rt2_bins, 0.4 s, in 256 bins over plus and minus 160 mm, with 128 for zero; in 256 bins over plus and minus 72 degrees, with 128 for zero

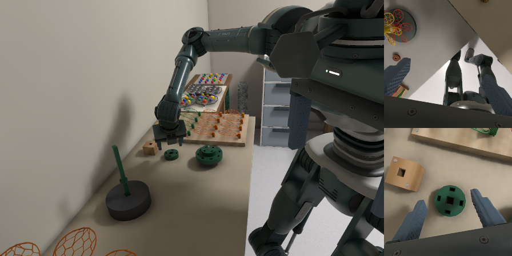R 393 -394 39, -2 -50 -87, -100 6 -1, 68. L 312 236 345, 0 0 -100, -1 -100 0, 110. Base. Camera 512 404 518, -23 -86 -46, -95 30 -9

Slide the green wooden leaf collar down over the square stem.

0 128 128 107 128 128 127 98 128 128 128 128 128 128 0 128 128 128
